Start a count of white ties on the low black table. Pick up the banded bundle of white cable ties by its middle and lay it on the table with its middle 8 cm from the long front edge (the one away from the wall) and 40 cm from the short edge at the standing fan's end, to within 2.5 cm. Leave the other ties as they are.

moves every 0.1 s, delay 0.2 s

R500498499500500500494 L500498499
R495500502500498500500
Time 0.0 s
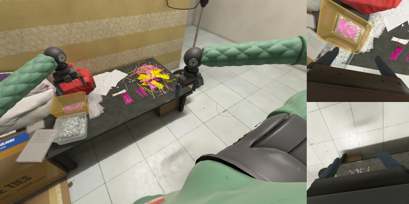C547 R543634386500600500415500447110e657548342 L381640400500600500585500553110e344597280

R487503507500494500500e494568507
R479507511500491500494e486590511
R474507514501488500500e476591514
R472508515501487500494
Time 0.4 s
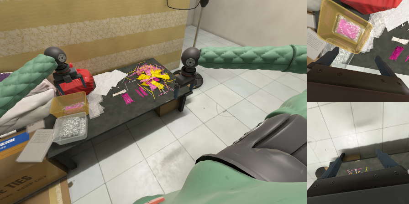C547 R538635389500600499420500441098e655569344 L381640400500600500585500553110e344597280

R466509517500486500500
R457512522500484500494
R453513525501483500500
R451514525501482500494
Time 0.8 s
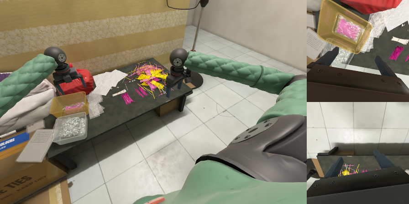C547 R523640396500600499434499425086e640600352 L381640400500600500585500553110e344597280

R454513525501483500500
R453513525501483500494
R453513525501483500500
R453514525501483500494e450515522
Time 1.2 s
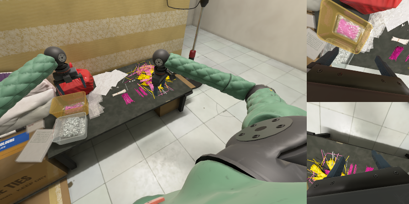C547 R503646407500600500455500410074e617617362 L381640400500600500585500553110e344597280

R454514525501483500500e453508522
R454513526501483500494e452507520
R455513526500483500500
R454513525500483501494
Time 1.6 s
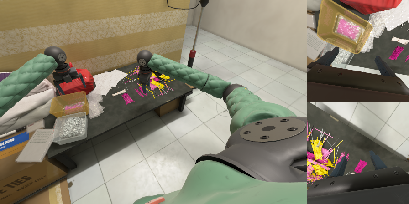C547 R483653418501600500480500402062e597621371 L382639400500600500585500553110e345597280

R453514526501482501500 L500499499
R454514526501483501494
R455515526501483500500
R455516525501483500500
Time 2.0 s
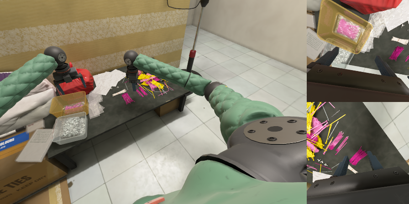C547 R463659429500600499506499400050e576622378 L382640400500600500585500553110e345597280

R455517525501483501500
R457520525501483501500
R461522523501483501500
R468522519501483501497
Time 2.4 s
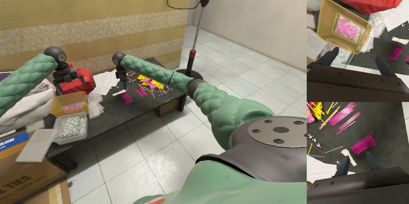C547 R443667440501600499531499405050e554621381 L382640400500600500585500553110e345597280

R478519514501485501500
R485516509501488500500
R492510506501493500500
hold
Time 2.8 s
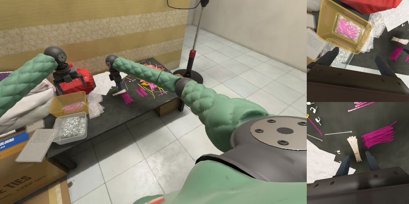C547 R432676446500600500552500415047e540620382 L382640400500600500585500553110e345597280

hold
R501499499
hold
hold
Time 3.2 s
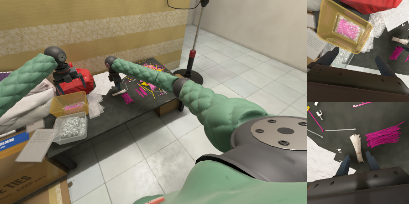C547 R431677447500600500554500416047e540620382 L382639400500600500585500553110e345597280

hold
R501497499
hold
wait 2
R501504500500500500495
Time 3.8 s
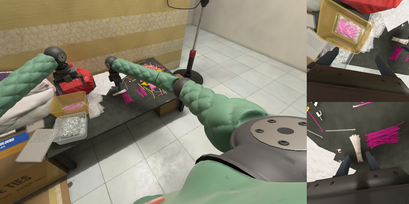C547 R432677447500600500553500416047e540620382 L382640400500600500585500553110e345597280

R502512500
R502520499500501500500
R502522499
R502519499500501500500
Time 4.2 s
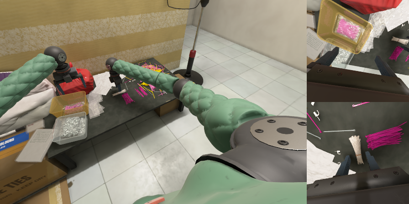C547 R432682447500600500553500415042e540622381 L382640400500600500585500553110e345597280

R501513499
R500509499
R500505500
R500501500
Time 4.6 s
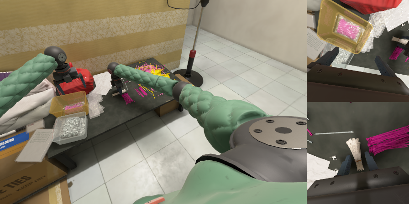C547 R433689447500600500552500415042e539625379 L382640400500600500585500553110e345597280

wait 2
R500500499500500500460
R500500499500500500460
R500500499500500500460
hold
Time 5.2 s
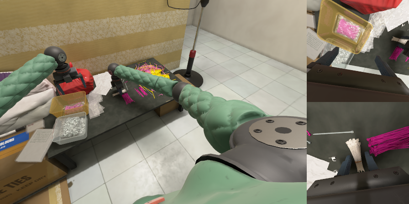C547 R433690447500600500552500415042e539625379 L382640400500600500585500553110e345597280

R500500499500500501474
hold
R500497499
R500490499
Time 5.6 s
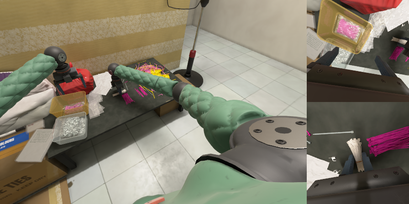C547 R433690447499600500552500415026e539625379 L382640400500600500585500553110e345597280

R501480499
R502471499
R505470498
R507474497e505492505
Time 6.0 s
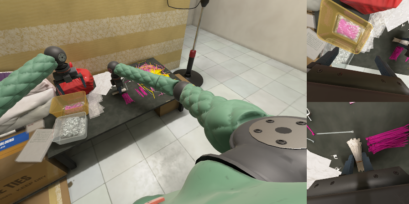C547 R433683447499600500552500415026e541623380 L382639400500600500585500553110e345597280

R507482496
hold
R501497499
hold
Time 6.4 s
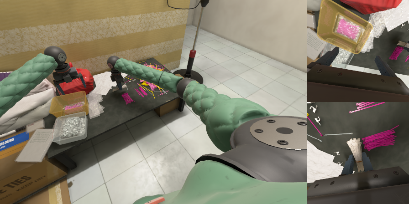C547 R435676446499600500552500415026e545620382 L382639400500600500585500553110e345597280

hold
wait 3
R511498494
R522498489
R533498485
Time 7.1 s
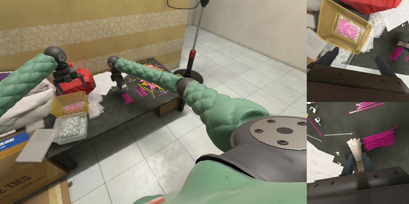C547 R436676445499600500552500415026e547621382 L382640400500600500585500553110e345597280

R538499481
R545499478 L500498500
R549499476
R551499476
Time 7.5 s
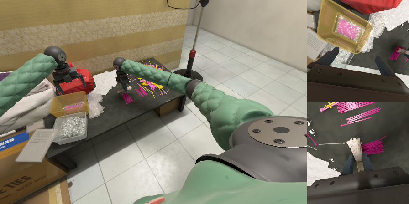C547 R450676439499600500552501415026e565623379 L382639400500600500585500553110e345597280

R550499476 L500499499
R549501476
R548506477 L499499499
R539514481
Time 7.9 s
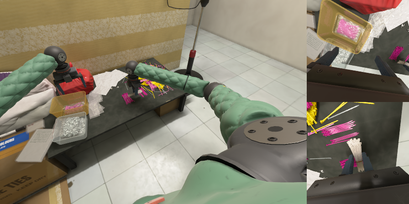C547 R471676429499600500552501415026e589622374 L382639400500600500585500553110e345597280

R527521486
R516524492 L500499499
R506522497
R500515500
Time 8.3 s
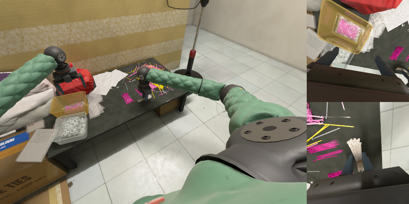C547 R486683422499600500552500415026e601622369 L381639400500600500585500553110e345597280

R500508500
R500502500
R500500499
L500499499
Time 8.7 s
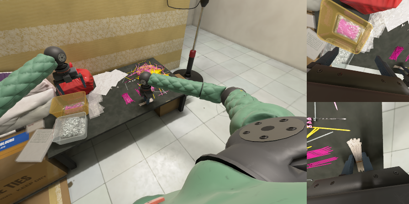C547 R487690421499600500552500415026e601624368 L381639400500600500585500553110e345597280

hold
R500499499500500500518
L500498500
hold
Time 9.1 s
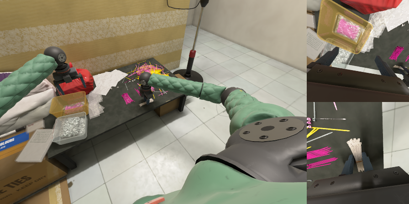C547 R486690421499600500552500415026e600624368 L381640400500600500585500553110e345597280

hold
R500498499
R500491499
R500481500
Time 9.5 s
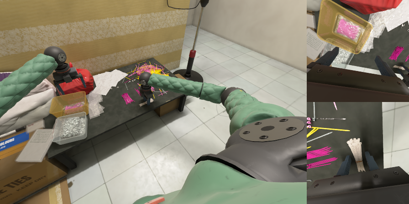C547 R487690421499600500553500415044e600624368 L381639400500600500585500553110e345597280

R500470500e500490506
R500462497500500500516
R501454489
R502454481500500500530
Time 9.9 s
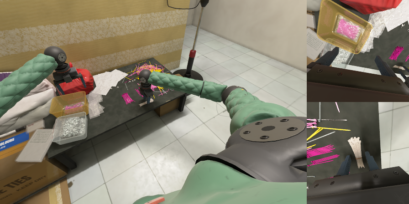C547 R487681421499600500552500415044e602619370 L382640400500600500585500553110e345597280

R502462481
R501473484
R501486490
R501494496
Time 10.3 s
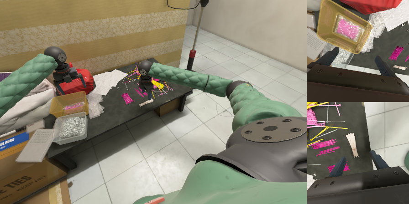C547 R487664414499600500552501415075e606615371 L381639400500600500585500553110e345597280

hold
hold
hold
hold
R499498499
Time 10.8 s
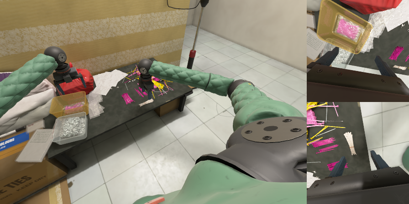C547 R487662413499600500552500415075e606614370 L382640400500600500585500553110e345597280

hold
hold
hold
hold
hold
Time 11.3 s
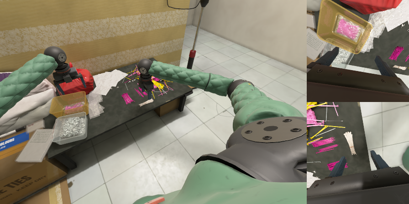C547 R487662413499600500552500415075e606614371 L382640400500600500585500553110e345597280

hold
hold
hold
hold
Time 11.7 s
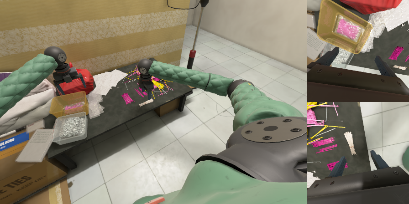C547 R487662413499600500552500415075e606614371 L382640400500600500585500553110e345597280

hold
hold
hold
hold
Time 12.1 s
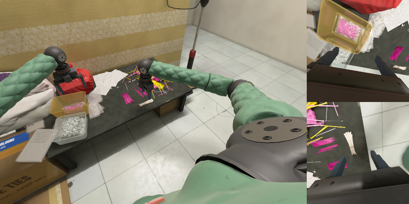C547 R487662413499600500552500415075e606614371 L382640400500600500585500553110e345597280

done
